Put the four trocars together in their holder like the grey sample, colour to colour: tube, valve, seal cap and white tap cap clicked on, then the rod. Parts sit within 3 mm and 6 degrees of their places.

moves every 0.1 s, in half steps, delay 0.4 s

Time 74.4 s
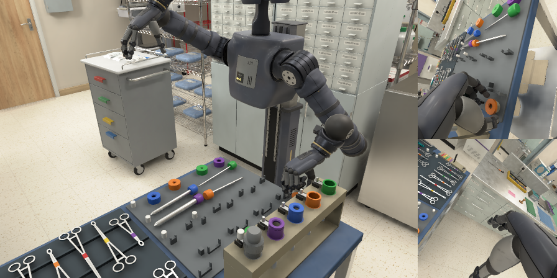C527 R451548496499600500418500443096t515488623i521606624m504606625r487607622l472604602e450529582 L562639429501597474600500503021t516479624i515428625m507457574r490459566l479460559e627633492

Lt500498500i500503499
Lt501491498i502509497m500500498r500500498l500500499
Lt501485496i502514495m500500497r500500497l500500497
Lt501483495i502515495m500500497
Lt501483496i502515496m500500497r500500497
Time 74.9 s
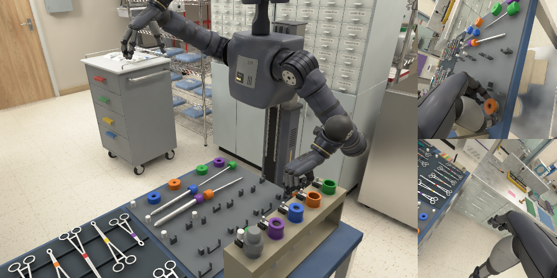C527 R451548496499600500418500443096t515488623i521606624m504606625r487607622l472604602e450529582 L562640429501597474600500503015t515475624i515433626m507457574r490459566l479460559e627634492

Lm500500497r500500497l501499498
Lt501484496i502516496m500500497l501499498
L500496500m500500497r500500497l500499498
L500472500
L499442497m500500497r500500497l500500498
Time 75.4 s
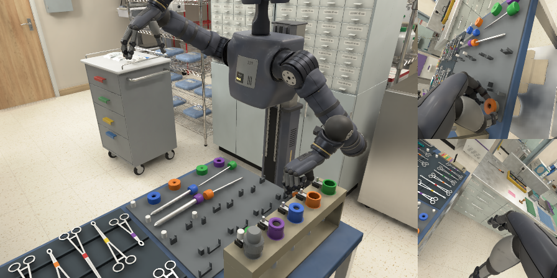C527 R451549496499600500418500443096t515488623i521606624m504606625r487607622l472604602e450529582 L562640430501597474600500503013t515474624i515434625m507457570r490460563l479460556e627634492

L497414485
L496394469m500500497r500499497l500499498
L495392448
L495400432
L494412416m500499499r499499499l500500499
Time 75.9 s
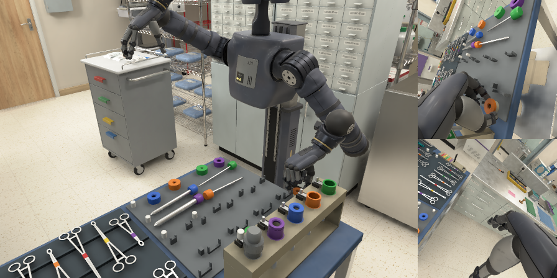C527 R451548496499600500418500443096t515488623i521606624m504606625r487607622l472604602e450529582 L562631429501597474600500503013t515473624i515434625m507457566r490460559l479459553e627629483

L493428404
L492452397
L491476401
L494508429
L497530462
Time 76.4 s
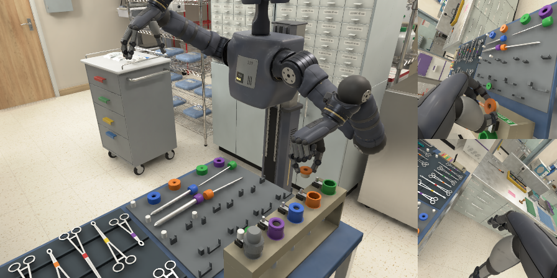C527 R451549496499600500418499443096t515488623i521606624m504606625r487607622l472604602e450529583 L561604411501597474600500503013t515473624i515434625m507456563r490458556l478458551e625608459

L499526488
hold
hold
L500500500
L500502500
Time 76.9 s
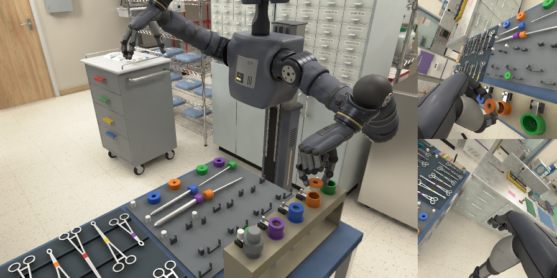C527 R451549496499600500418500443096t515488623i521606624m504606625r487607622l472604602e450529583 L559603392501597475600500503013t515473624i515434625m507456563r490458556l478458551e624599453

L498506499
L497508501
L499510502
L499512502
L500516500
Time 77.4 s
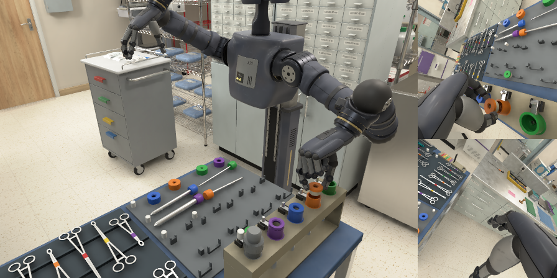C527 R451549496499600500418500443096t515488623i521606624m504606625r487607622l472604602e450529582 L559604392501597474600500503013t515473624i515434625m507456563r490458556l478458551e624599453

L500518500
L500518500
L500518500
L501514498
L501508498
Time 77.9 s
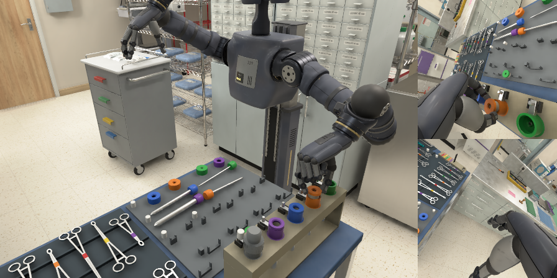C527 R451548496499600500418500443096t515488623i521606624m504606625r487607622l472604602e450529582 L559607392501597474600500503013t515473624i515434625m507456563r490458556l478458551e624602454

L501508498500500500500
hold
Lt501488497i502513496r500499500
L501504498t501496499i501504499
L501500498t500501500i500499500r500501500
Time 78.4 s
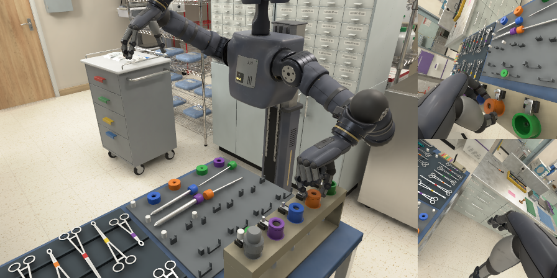C527 R451548496499600500418499443096t515488623i521606624m504606625r487607622l472604602e450529582 L559609392501596473600500503013t515473624i515434625m507456563r490458556l478458551e624603455

Lt500502500i500498500r500501500
L498496499t500503500i500497500
L495472502t500504500i500496500
L485452503t500506500i500494500m500501505r500500503l500501504
L451466513t500503500i500496500m500500506r500501503l500501503
L417496522m499499507r500501507l501502506
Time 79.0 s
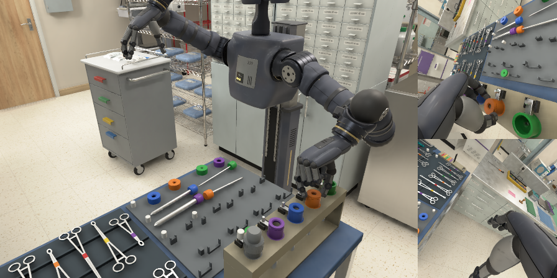C527 R451549496499600500418500443096t515488623i521606624m504606625r487607622l472604602e450529582 L559609392501596474600500503017t515475624i515432625m507456563r490459556l478458551e624603455

L402522524m499500506l501501503e498456483
L406538521t500501500i500499500m500501505l500500503
L424548517r500500502l500500502
L440550512m500500502r500500502l501501502
L448554509501500503500r500500502l501501502e486482488
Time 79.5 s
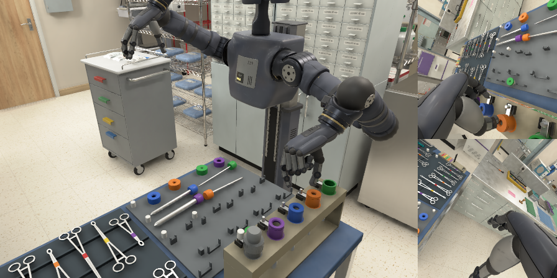C527 R451548496499600500418499443096t515488623i521606624m504606625r487607622l472604602e450529582 L546603395501596474600500503024t515480624i515426625m506456570r490460561l478460556e622592450

L457566505r500500502e478522491
L466572500e475550496
L479562496e484540501
L491542495
L500520500
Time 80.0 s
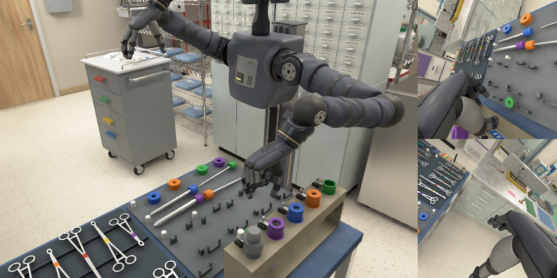C527 R451548496499600500418499443096t515488623i521606624m504606625r487607622l472604602e450529582 L528617399501597474600499503025t515481624i515425625m506457574r490460565l479461559e619585446

hold
L500498500
hold
L501504498
L501518494
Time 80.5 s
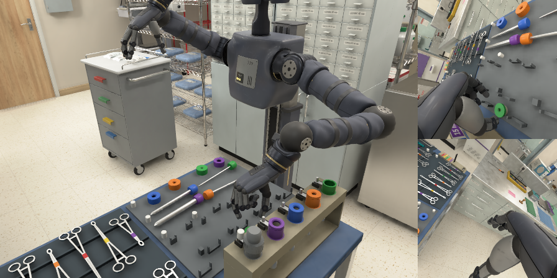C527 R451548496499600500418499443096t515488623i521606624m504606625r487607622l472604602e450529582 L524629398501597474600500503025t515481624i515425625m506457574r490460566l479461559e617591446

L500532491
L501540489
L500538491
L499528493
L500516496t500496500i500505500
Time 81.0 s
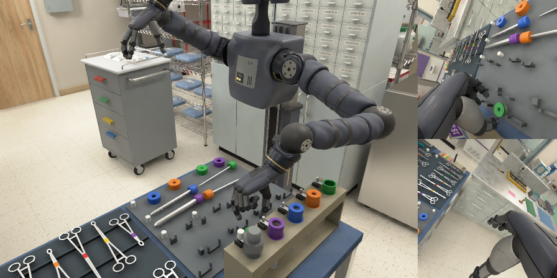C527 R451548496499600500418500443096t515488623i521606624m504606625r487607622l472604602e450529582 L524632397501597474600500503025t515481624i515425625m506457574r490460566l479461559e616593447

L501506498
L500502500t500496500i500505500
Lt500496500i500506500
Li500506500
Lt500497500i500506500
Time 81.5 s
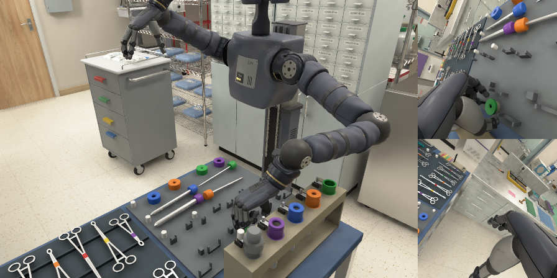C527 R451549496499600500418500443096t515488623i521606624m504606625r487607622l472604602e450529582 L524640395501597474600500503022t515479624i515427626m506457574r490460566l479461559e615597447

Lt500501500i500502499
Lt501493499i501507498m500500499r500500499l500500499
Lt501486497i502513496m500500497r500500497l500500497
Lt502482495i503516495l501500497
Lm500500497r500500497
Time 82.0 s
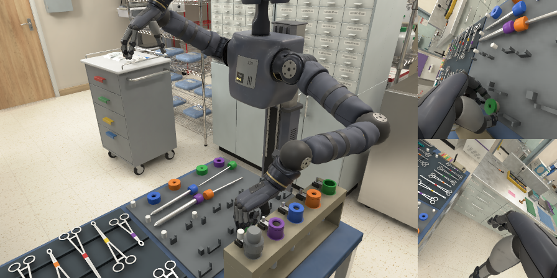C527 R451549496499600500418500443096t515488623i521606624m504606625r487607622l472604602e450529582 L524640395500597474600500503016t515476624i515433626m506457574r490460566l479461559e615597447

Lt501483496i502517495m500500497r500500497l501499497
Lm500500497
L500494500m500500497r500500497
L500472500m500500497r500500497l500500498
L504446500
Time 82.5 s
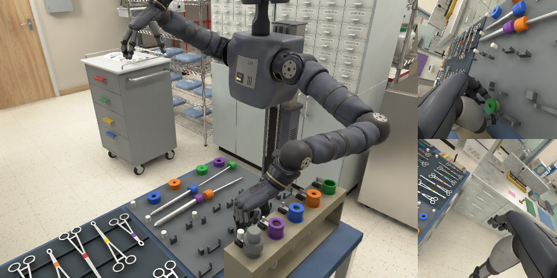C527 R451549496499600500418500443096t515488623i521606624m504606625r487607622l472604602e450529582 L524640395501597474600500503013t515474624i516435625m506456571r490460563l479461556e615597447

L518418505t502483495m500500497r500499497l500499498
L532404508e526440498
L542414510e527476509
L546430510m500499498r500499499l500499499e518512514
L556438509e514530516
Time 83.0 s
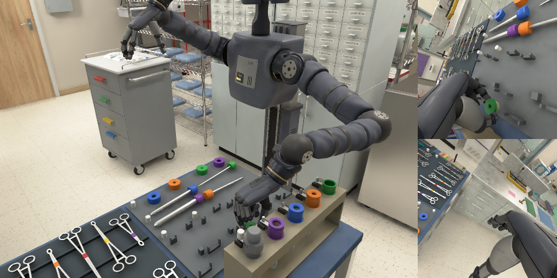C527 R451549496499600500418500443096t515488623i521606624m504606625r487607622l472604602e450529582 L525632395500597474600500503014t515474624i515435625m506456566r490460559l479460553e617591446

L573438511
L593440516t501484496r499499499
L605446518
L607460519e517538529
L604482518e516536531
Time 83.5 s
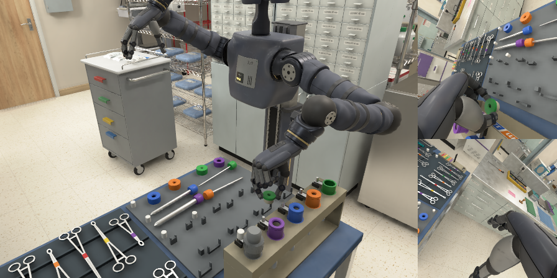C527 R451549496500600500418500443096t515488623i521606624m504606625r487607622l472604602e450529582 L538610398500596474600501503014t515474624i515435625m506455563r490458557l478459551e623594450

L591502516e511540531
L560522511
L529530504
L511520501
hold
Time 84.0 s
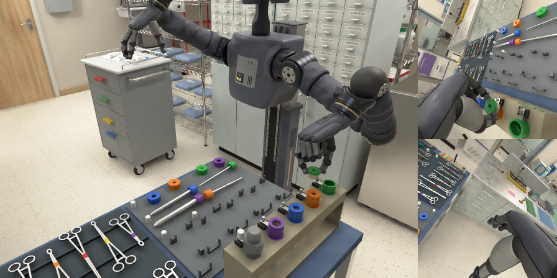C527 R451548496499600500418500443096t515488623i521606624m504606625r487607622l472604602e450529582 L566599402500596473600501503014t515474624i515435625m506455563r490458556l478458551e626606459

hold
L499506502501500498500
L499510502499500497500
L498512499
L500512500
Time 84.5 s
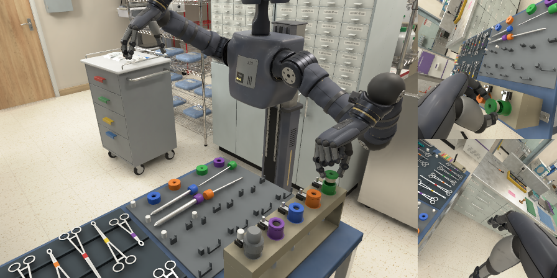C527 R451549496499600500418500443096t515488623i521606624m504606625r487607622l472604602e450529582 L572603403500597474600500503014t515474624i515435625m506455563r490458556l478458551e627609461

L499516502
L499516502
L500518500
L500516500
L500510500t500483496r500499500
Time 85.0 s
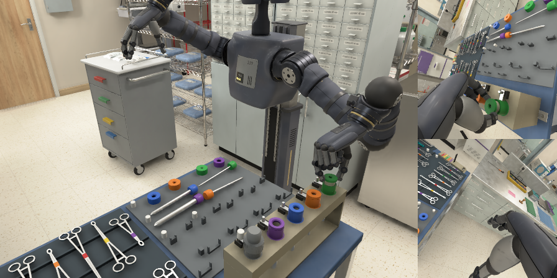C527 R451548496499600500418500443096t515488623i521606624m504606625r487607622l472604602e450529582 L572607404502596474600499503014t515474624i515435625m506455563r490458556l478458551e627611463

hold
hold
L501502498t501488497i502513497
L501500498t501496499i501504499
Lt500501500i500499500
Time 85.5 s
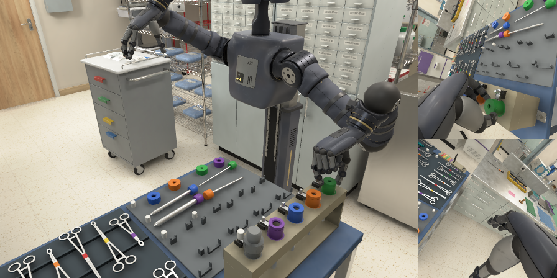C527 R451548496499600500418499443096t515488623i521606624m504606625r487607622l472604602e450529582 L572609404501596473600499503014t514474624i515435625m506455563r490457556l478458551e627613464

L499496502t500502500i500498500
L493476510t500503500i500497500
L483458520500502500500t500504500i500496500
L459472549503506499500t501505500i500494500m500501505r500502504l500501501
L436498575504514497500t501503500m500502507r500501504l501502505
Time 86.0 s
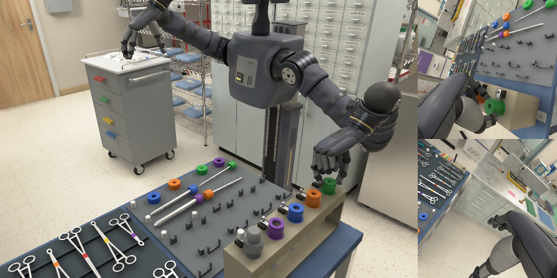C527 R451549496499600500418500443096t515488623i521606624m504606625r487607622l472604602e450529582 L572609404502596474600499503017t514476624i515433626m506455563r490457556l478458551e627612463

L427514584506528497500t501501500m500502508r500501503l500501504
L429520585511538497500t500502500i500497500m500500506r500503504l500501503e499492493
L430524583512544495500t500504500i500496500m500499504r500502504l500500502
L431526581512548495500m500499503
L431526581513550496500r500500502l501500502
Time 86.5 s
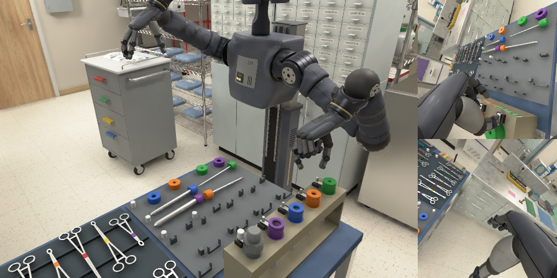C527 R451548496499600500418500443096t515488623i521606624m504606625r487607622l472604602e450529582 L559605419501597476600497491023t515481624i515427626m506457569r490458560l479460555e626611461

L429526580513548496500i500499500r500500502
L431528577513546497500l500500502
L435526574511544497500r500499501l500500502e486416457
L448522561508536497500r500499501e489400460
L465516542507524499500e484442474
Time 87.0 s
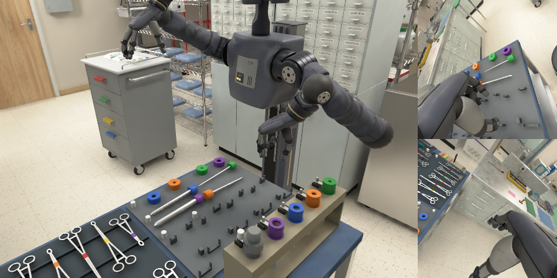C527 R451548496499600500418499443096t515488623i521606624m504606625r487607622l472604602e450529582 L540612442498599487586495449029t515484624i515423626m506457574r490461564l479460557e623602455

L469514534506518501500e466510483
L468514531506516501500e450556488
L467514533505518498500e440566489
L454522550505520498500e423572492
L438528572505522498500
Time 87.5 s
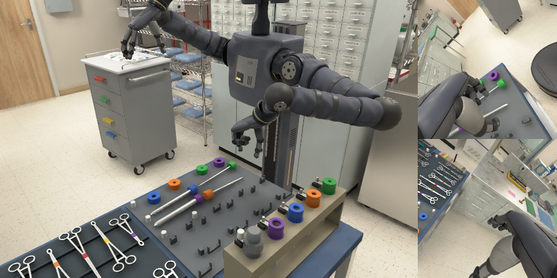C527 R451548496499600500418499443096t515488623i521606624m504606625r487607622l472604602e450529582 L527618457499600495567497426030t515484624i515422626m506456574r490460566l478460559e617588446

L435532579503516499500
L439534574
L456530554
L475526532502500501500
L489516512
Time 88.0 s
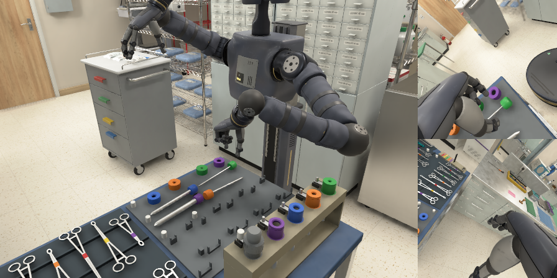C527 R451548496499600500418500443096t515488623i521606624m504606625r487607622l472604602e450529582 L514624473500600500553500415030t515484624i515422626m506456574r490460566l478460559e595607444

L498506504
hold
hold
hold
hold
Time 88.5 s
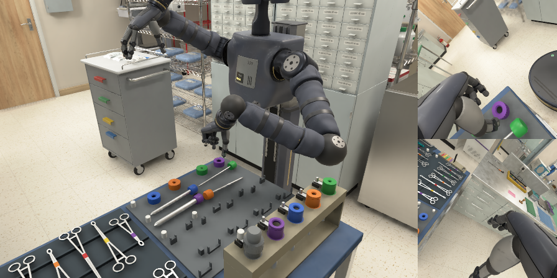C527 R451548496499600500418500443096t515488623i521606624m504606625r487607622l472604602e450529582 L507630481500600500552500415030t515484624i515422626m506456574r490460566l478460559e587612446

hold
L501500498
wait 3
L500516500
L499536502498500499500
L499544502
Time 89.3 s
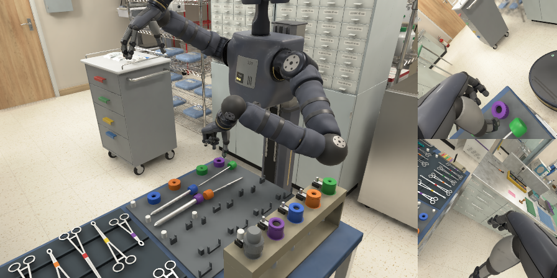C527 R451549496499600500418500443096t515488623i521606624m504606625r487607622l472604602e450529582 L507630481500600500552500415030t515484624i515422626m506456574r490460566l478460559e588612446

L500540500
L500528500
L500518500t500496500i500505500
L500510500t500495500
Li500505500
